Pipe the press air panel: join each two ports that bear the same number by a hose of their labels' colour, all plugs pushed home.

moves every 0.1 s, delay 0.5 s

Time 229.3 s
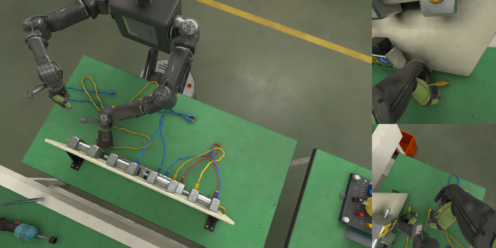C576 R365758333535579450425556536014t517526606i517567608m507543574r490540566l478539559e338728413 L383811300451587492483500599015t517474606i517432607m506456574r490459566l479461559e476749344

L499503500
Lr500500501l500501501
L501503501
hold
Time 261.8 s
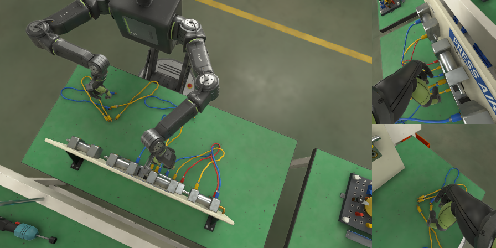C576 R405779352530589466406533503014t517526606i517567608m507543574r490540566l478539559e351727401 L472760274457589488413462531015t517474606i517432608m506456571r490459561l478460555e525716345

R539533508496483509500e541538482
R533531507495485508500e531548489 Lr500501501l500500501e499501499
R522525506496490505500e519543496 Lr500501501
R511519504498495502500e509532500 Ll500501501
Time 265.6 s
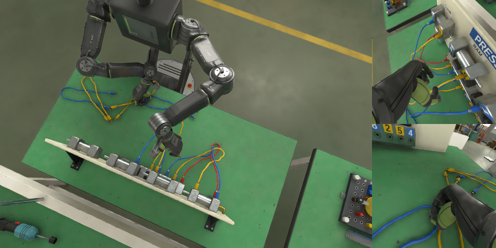C576 R441818358516594470413500452000t518536606i519553608m506543574r490540566l478539560e381764388 L477757284458590486413464532015t517474606i517432607m506456574r490460566l478461560e532714349

Rt502518491i503485489m500500497r500500497l501500497
Rt503525485i505480482m500500497
Rt503525484i506479481m500500497r500500497l500500497
R500503502500500499500m500500497r500500497
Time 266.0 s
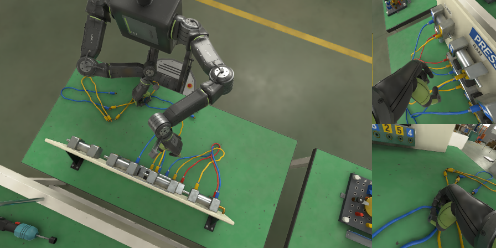C576 R441818358516594470412500452000t518533606i520550607m506543574r490540566l478539560e381766389 L476757284458590486413464532015t517474606i517432607m506456574r490460566l478461560e532714349

Rm500500497r500500497l500500498e500506502
Ri506478481m500500497r500500497l501501498
Rm500500497r500500497l501501498
Rm500500497l500501498
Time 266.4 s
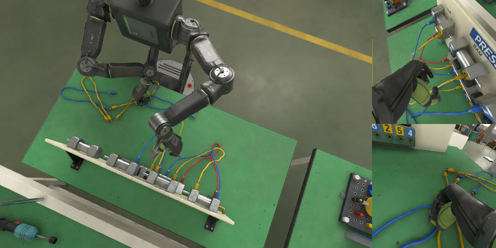C576 R441818358516594470413499451000t518535606i519551608m507543571r490540563l479540557e381766388 L477757284458590486413464532015t517474606i517432607m506456574r490460566l478461560e532714349

R500502501t503525483m500500497r500501497l500500498
R498500501500500500500m500500497l500501498
R498496501i506477480m500501498
R499492501r499501499l500501499
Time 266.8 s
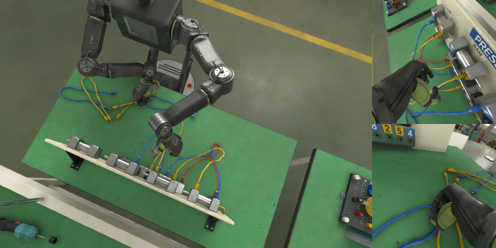C576 R441818358517594469412500452000t518536606i519551608m507544567r490540560l479540554e381767389 L477757284458590486413464532015t517474606i517432607m506456574r490460566l478461560e532714349

R501482502t503523484i506478481m500501499
R503471503t502520487i504481484m500501498r500501499l500501499e502481493
R505463504500499500500t502516491i504485488r500501498e506466489 L500498502
R507460504500498500500t501513493i503487490e507457488
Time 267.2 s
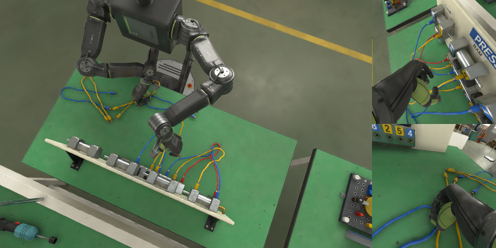C576 R441817358516594470412500452000t518536606i519551609m507544563r490541557l479541551e381766389 L477757284458590486413464532015t517474606i517432607m506456574r490460566l478461560e532714349

R509459504499497500500t501515492i503485489r500501499e508460491
R511459504499496500500t501514493i503486490m500500501e509464494
R511459503499495500500r500501500e508460495
R511460503499494499500e505456498
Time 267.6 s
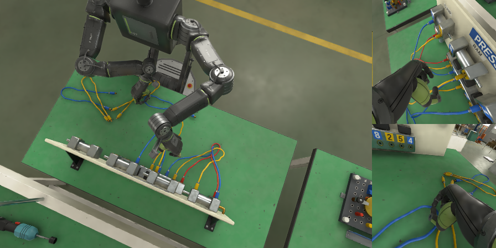C576 R442806358517594470413500451000t518536607i519551609m507545561r490542556l478542550e382758386 L477757284458590486413464532015t517474606i517432607m506456574r490460566l478461560e533714349

R511459503499494499500l500499501e506451502
R511458502499495499500e507447506
R510459501499496499500e504451509
R510459500499496499500e505452513
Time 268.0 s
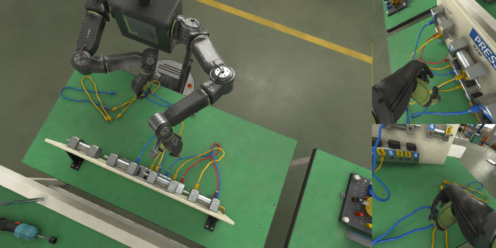C576 R447789359519593469416499446000t518536607i519551609m507545562r490543555l478543550e385740383 L477757284458590486413464532015t517474606i517432607m506456574r490460566l478461560e533713349

R509459499499496499500e505452516
R509459499499497499500e505454519
R509458499499497499500e505457522
R510459499499496499500e505460524
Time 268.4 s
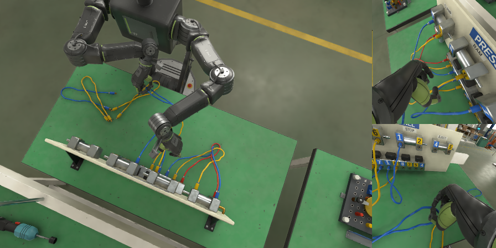C576 R452771360523592469420500440000t518536607i519551609m507545562r490543555l478542551e387719385 L477757284458590486413464532015t517474606i517432607m506456574r490460566l478461560e532714349

R510458499499496499500e505462525
R508458499499496499500e505466526
R503460496499493499500e498471527
R496464492499490499500e488480523
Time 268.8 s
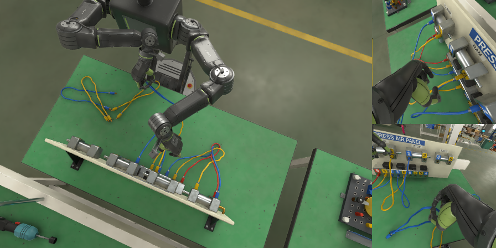C576 R457753359526592469423500436000t518536607i519551609m507545562r490543555l478542551e390699393 L477757284458590486413464532015t517474606i517432607m506456574r490460566l478461560e532714349

R486471485499489499500e478494512
R476481477499490499500
R470490473500492500500t501515491i503485488
R469493472500493500500t502517489i504483486r500500501
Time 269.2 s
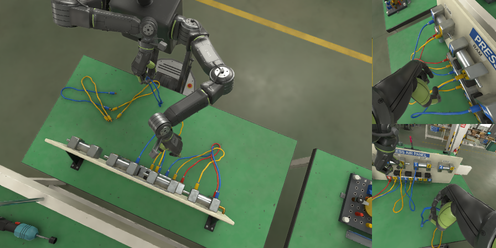C576 R461736357529591470429500430000t518536607i519551609m507545562r490543555l478542551e390684405 L477757284458590486413464532015t517474606i517432607m506456574r490460566l478461560e532714349

R470495474500493500500t502520487i504481484
R472496476499494500500t503522486i505480482
R477497482499495500500t503524484i506478480
R484498488t502520487i504481484r499500499l500500499
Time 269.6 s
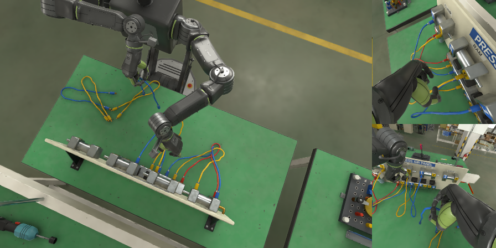C576 R452727348534591475440500420000t518536607i519551609m507545562r490543555l478542551e379684408 L476757284458590486413464532015t517474606i517432607m506456574r490460566l478461560e532714349

R490498494499499500500t502515491i504485488m500500499r499501498l500501499
Rt501513492i503486489r500500499
hold
R500499502m500500501
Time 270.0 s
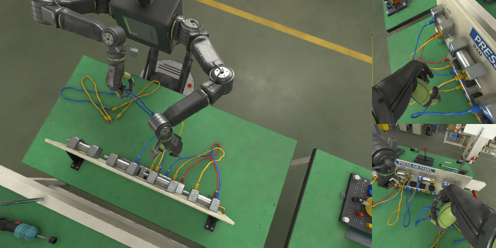C576 R440726337536591478447500415000t518536607i519551609m507545562r490543556l478542551e369690407 L477757284458590486413464532015t517474606i517432607m506456574r490460566l478461560e533714349

R500499501500500500500
Rl501499501
R499499502r500500501
hold
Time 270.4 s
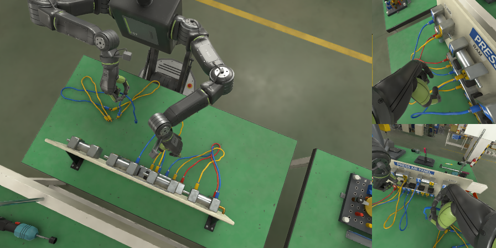C576 R438725335536590478448500414000t518536607i519551609m507545561r490543555l477543550e367691407 L477757284458590486413464532015t517474606i517432607m506456574r490460566l478461560e533714349

hold
hold
hold
hold
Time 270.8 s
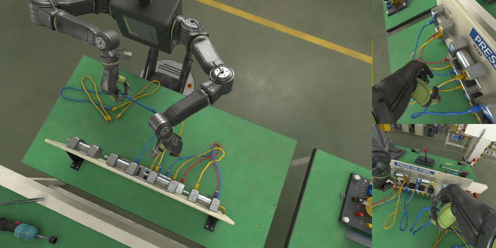C576 R438726335536591478448500414000t518536607i519551609m507545562r490543555l478542551e368692407 L477757284458590486413464532015t517474606i517432607m506456574r490460566l478461560e533714349

hold
hold
hold
hold
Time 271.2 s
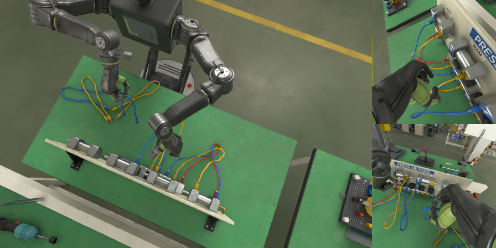C576 R438726335536591478448500414000t518536607i519551609m507545562r490543556l478542551e367692407 L477757284458590486413464532015t517474606i517432607m506456574r490460566l478461560e533714349

hold
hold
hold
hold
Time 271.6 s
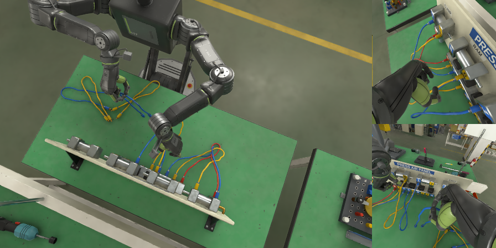C576 R438725335536591478448500414000t518536607i519551609m507545562r490543556l478542551e367691407 L477757284458590486413464532015t517474606i517432607m506456574r490460566l478461560e533714349

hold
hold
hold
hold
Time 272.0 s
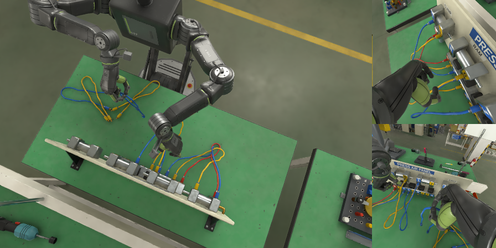C576 R438726335536591478448500414000t518536607i519551609m507545562r490543556l478542551e367692407 L477757284458590486413464532015t517474606i517432607m506456574r490460566l478461560e533714349

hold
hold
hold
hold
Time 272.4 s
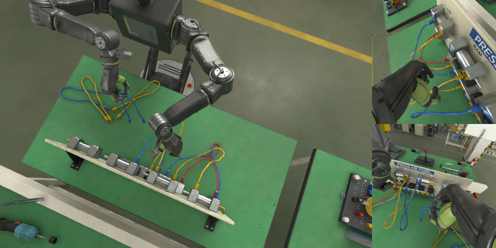C576 R438726335536591478448500414000t518536607i519551609m507545562r490543556l478542551e367692407 L477757284458590486413464532015t517474606i517432607m506456574r490460566l478461560e533714349

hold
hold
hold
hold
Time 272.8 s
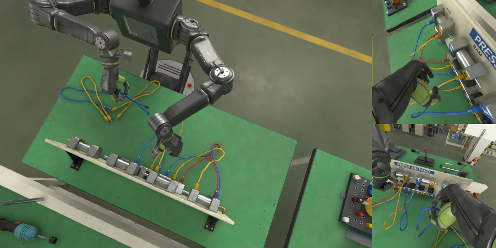C576 R438726335536591478448500414000t518536607i519551609m507545562r490543556l478542551e367692407 L477757284458590486413464532015t517474606i517432607m506456574r490460566l478461560e533714349

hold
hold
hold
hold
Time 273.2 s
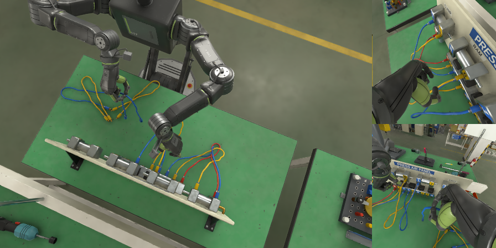C576 R438726335536591478448500414000t518536607i519551609m507545562r490543556l478542551e367692407 L477757284458590486413464532015t517474606i517432607m506456574r490460566l478461560e533714349

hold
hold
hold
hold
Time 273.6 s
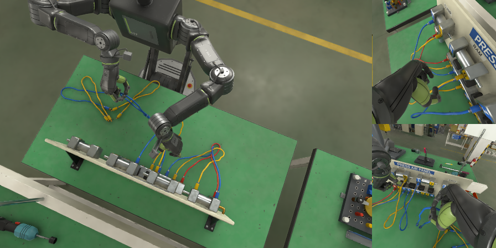C576 R438726335536591478448500414000t518536607i519551609m507545562r490543556l478542551e367692407 L477757284458590486413464532015t517474606i517432607m506456574r490460566l478461560e533714349

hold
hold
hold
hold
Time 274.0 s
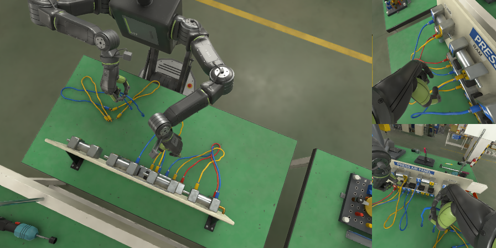C576 R438726335536591478448500414000t518536607i519551609m507545562r490543556l478542551e367692407 L477757284458590486413464532015t517474606i517432607m506456574r490460566l478461560e533714349

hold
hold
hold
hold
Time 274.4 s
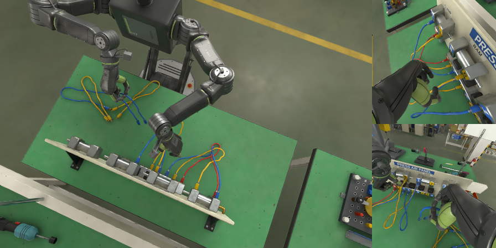C576 R438726335536591478448500414000t518536607i519551609m507545562r490543556l478542551e367692407 L477757284458590486413464532015t517474606i517432607m506456574r490460566l478461560e533714349

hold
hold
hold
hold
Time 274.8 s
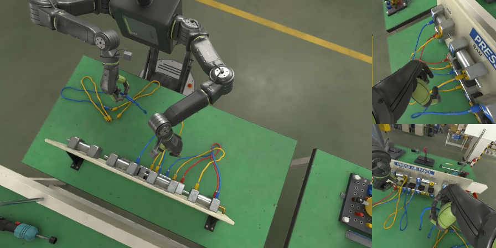C576 R438726335536591478448500414000t518536607i519551609m507545562r490543556l478542551e367692407 L477757284458590486413464532015t517474606i517432607m506456574r490460566l478461560e533714349

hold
R496499499
R492498495
R484499487500499500500
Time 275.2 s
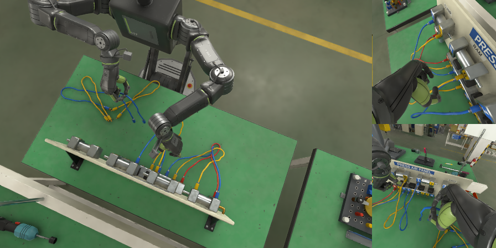C576 R438726335536591478448500414000t518536607i519551609m507545562r490543556l478542551e367692407 L477757284458590486413464532015t517474606i517432607m506456574r490460566l478461560e533714349

R478500480
R474503476500499500500
R473505475500498500500
R474510476
